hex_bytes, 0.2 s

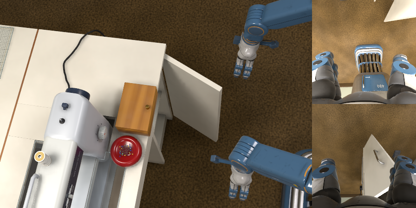R 149 1396 667, -10 99 -1, -19 -3 -98, 115, tips 0 -72 116, 15 70 117, -15 70 117. L 108 1344 264, 0 100 0, 18 0 98, 115, tips 0 72 116, 15 -71 117, -15 -71 117. Camera 2153, -10 94 34, 99 11 0

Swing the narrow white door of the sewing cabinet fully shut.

6797979597A065B82E000800800800800800800800800800800800800800800800000800800800800800800800800800
